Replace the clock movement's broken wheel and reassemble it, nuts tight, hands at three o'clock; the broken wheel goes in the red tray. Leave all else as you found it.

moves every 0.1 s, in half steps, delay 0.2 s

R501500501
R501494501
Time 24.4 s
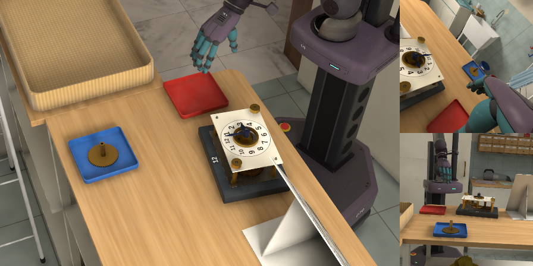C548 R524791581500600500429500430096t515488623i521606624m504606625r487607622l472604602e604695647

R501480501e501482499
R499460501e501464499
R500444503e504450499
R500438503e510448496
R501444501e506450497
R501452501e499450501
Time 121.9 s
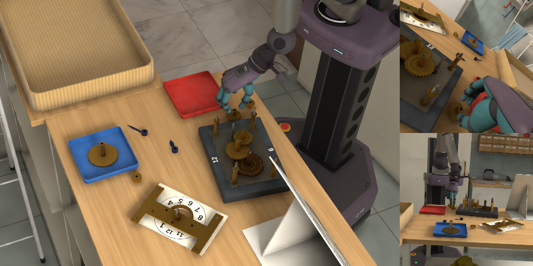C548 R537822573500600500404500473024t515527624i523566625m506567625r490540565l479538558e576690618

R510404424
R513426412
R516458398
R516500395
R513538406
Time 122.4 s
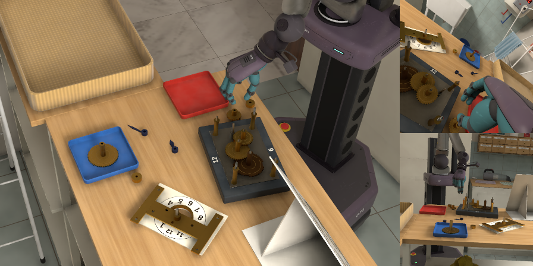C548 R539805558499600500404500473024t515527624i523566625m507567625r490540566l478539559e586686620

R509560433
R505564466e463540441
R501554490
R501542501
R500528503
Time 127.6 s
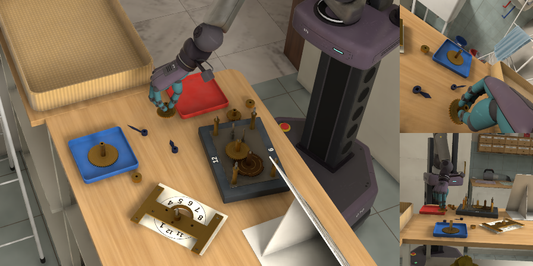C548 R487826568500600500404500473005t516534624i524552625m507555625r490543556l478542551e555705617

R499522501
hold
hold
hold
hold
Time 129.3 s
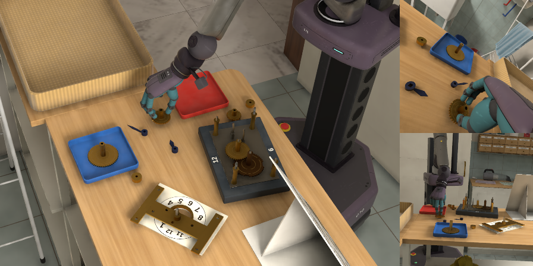C548 R486830569500600500404500473025t515526624i524567625m506567625r490541562l479539556e553708614

R517444491r500500502
R535432478l500500502
R562432460r500499501
R587440442e550462501
R601446431
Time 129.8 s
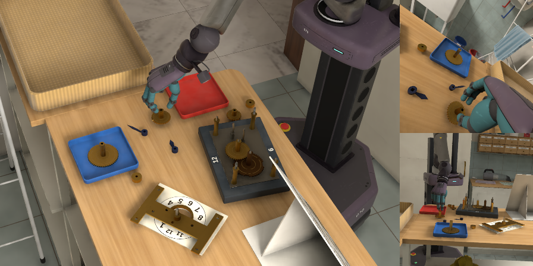C548 R489820566500600500404500473025t515527624i524567625m506567625r490541565l478539559e559701617

R607450428
R607458428
R608468427
R609482425e534492471
R611492424
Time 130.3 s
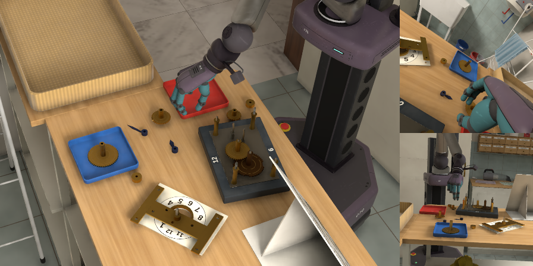C548 R511809551499600500404500473025t515527624i524567625m506567625r490540566l478539559e571694614

R608504427
R601516431
R572536452
R539552474
R513552496
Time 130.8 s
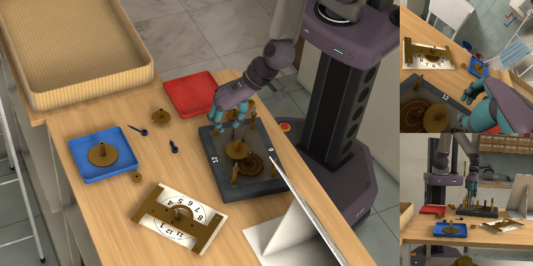C548 R534809534500600500404500473025t515527624i524567625m506567625r490540566l478539559e576696604

R503540500
R500522503
hold
hold
hold
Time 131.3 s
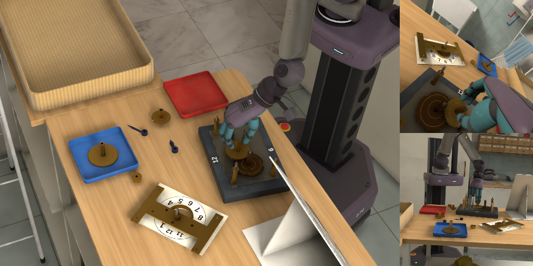C548 R537818532500600500404500473025t515527624i524567625m506567625r490540566l478539559e575699599

R500498503
hold
Rt500505500i500496500m500495500
hold
Ri500496500m500495500
Rt500504500i500496500m500495500
Rt500504500i500496500m500495500
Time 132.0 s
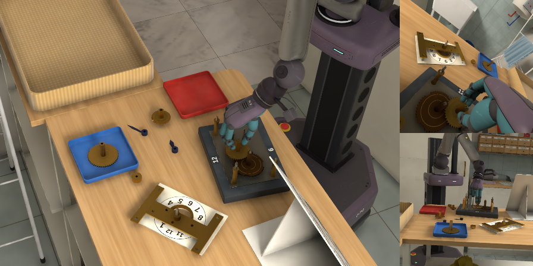C548 R537818532500600500404500473015t515532624i524562625m506561625r490540566l478539559e575699599

Rt500502500i500496500m500494500
Rt500499500i500496500m500494500
Ri500496500m500499499
Ri500495500m500500499
Ri500495500
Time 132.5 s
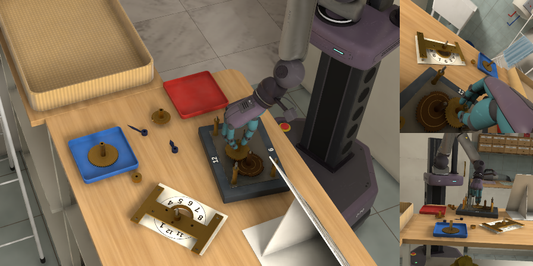C548 R537818532500600500404500473010t515531625i524557625m507556626r490540566l478539559e575699599

Ri500495500
Rt500507498i499499499m500497499
Rt501512497i498498498m499496498r500500497l501501498
Rt501509498
R500496503t501508498i499496498r500500497l501500497
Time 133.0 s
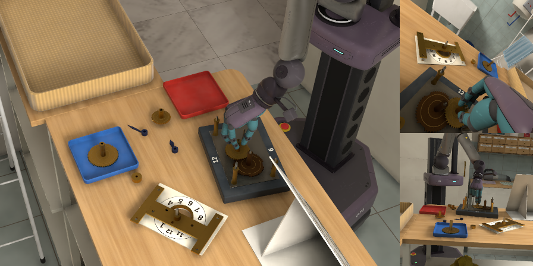C548 R537819532500600500404500473007t515533624i524554625m506556625r490540565l479539559e575699599

R500494503t500509497i499494498m500495498r500500497l500500498e494500506
R500484503t500510497l500500498
R500470503r500500497l500500498
R500454503l500501498
R500444503r500501497l500501498
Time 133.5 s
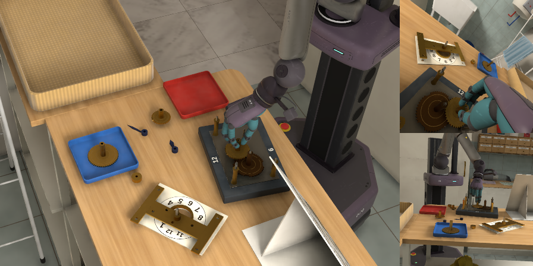C548 R537816532500600500404500473005t516534624i523554625m506555625r490540560l479540555e575699600

R497438503t499512496m500494497l500501498
R500438503t499513496i499494498l500501498
R487444499t500515495i499493497m500493496r500501499
R467454493
R439480485r499501499l500500499
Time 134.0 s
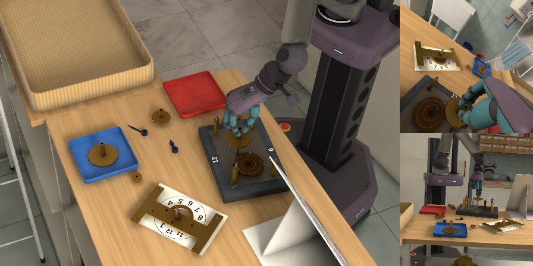C548 R537804532500600500404500473005t515535624i524553625m507555625r490541557l478542552e578694607

R413512477i498494498r499501499e447534482
R399546474
R398568473
R404578476
R408580477
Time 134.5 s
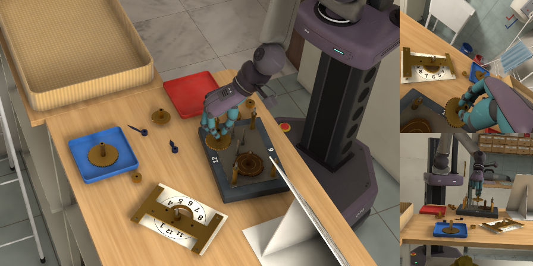C548 R519808527500600501404501473005t515535624i524553625m507555625r490542556l478542551e568701603

R422576483
R443568487
R469554495e473546479
R489538497
R496522501
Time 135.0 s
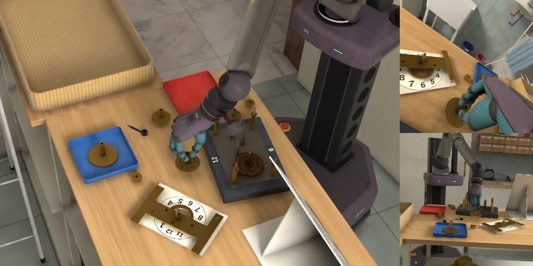C548 R504824523500600501404501473005t515535624i524554625m507555625r490542556l478542551e558715595

hold
R500502503
hold
hold
hold
Rt500510497i499495498m499494498r500501500
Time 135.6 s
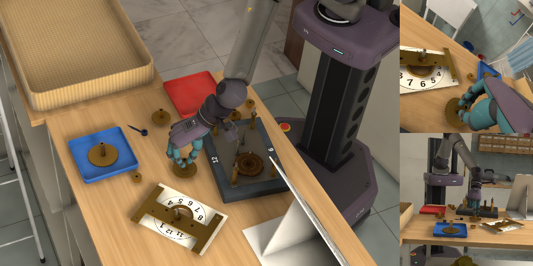C548 R503827523500600500404500473005t515535624i524554625m507555625r490542556l478542551e557717594

Rt500504499i500498499m500498499
Rt500499500i500501500m500501500r500499500
Rt500497500i500503500m500503500r500499500
Rt500495500i500505500m500505500
Rt500492500i500513500m500510500r500500503l500499504
Rt500494500i500510500m500508500r500499504l500499503
Rt500498500r500499507l501498506
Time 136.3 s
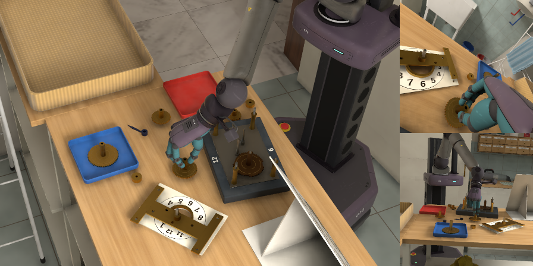C548 R503827523500600500404500473014t515530624i524558625m507560625r490542556l478542551e557717594

R501498501t500501500l501500503
R501484501r500500504l500500503
R504466501r500500502l500500502
R521446504r500500502
R547438504
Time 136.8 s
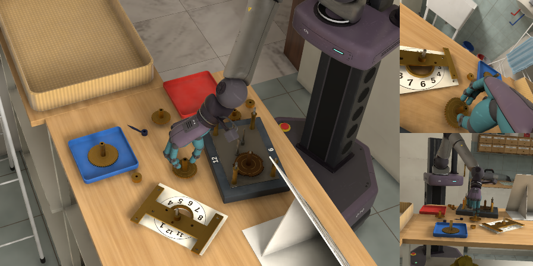C548 R503826523500600500404500473025t515527624i524567625m507566625r490541564l478540557e557716595

R582440502l501500501
R610450501
R627460501e559450508
R630464501l500499501e557456508
R630470501e554462505
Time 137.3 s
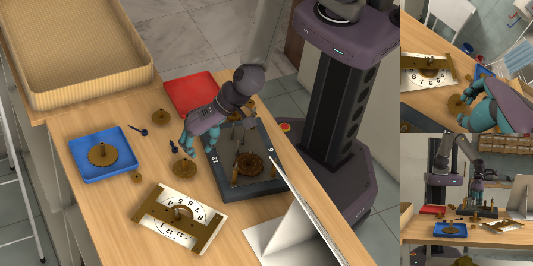C548 R518814523500600500404500473024t515527624i524567625m507566625r490541566l479540559e568705598

R623482503
R591512502
R548540502
R514550503
R503542503
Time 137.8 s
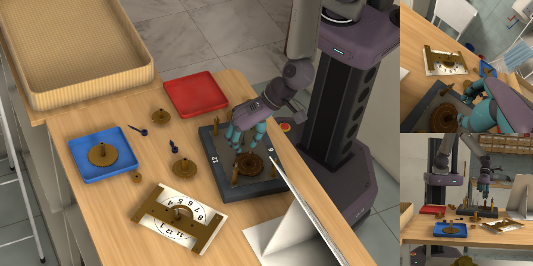C548 R543811523499600500404499473024t515527624i524567625m507566625r490541566l479539560e577700596

R501524504
hold
hold
hold
Rt500505500i500496500m500496500
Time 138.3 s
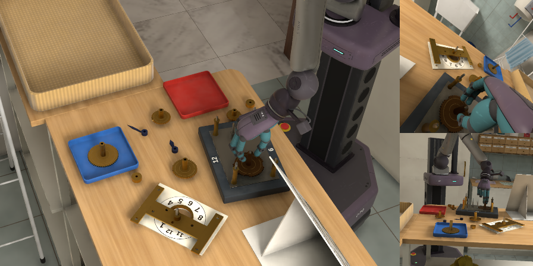C548 R544819523500600500404500473024t515527624i524567625m507566625r490541566l479539560e577702593

hold
Rt500505500i500496500m500495500
Rt500504500i500496500m500495500
Rt500504500i500496500m500495500
Rt500499500i500495500m500495500
Rt500499500i500495500m500495500
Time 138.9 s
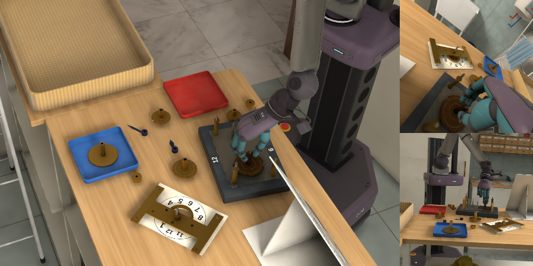C548 R544819523500600500404500473013t515533625i524561625m507560625r490541566l479539560e577702593

R499498501i500495500m500495500
Ri499495500m499500500
Ri499495500
Rt501508498i499498499m500496498l500500499
Rt501513497i499497498m500493498r500500497l501500497
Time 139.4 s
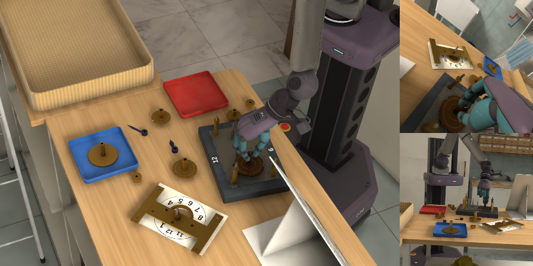C548 R544818523500600500404500473009t515531625i524554626m506556626r490541566l479539560e576702593

Rt501509497i499498498m500495498
R500496503t501509497i499497498r500500497l501501497
R500490503t501510497i499495498m499494497r500500497l501501497
R500476503t500511497
R500460503t500511497r500500497l500500498
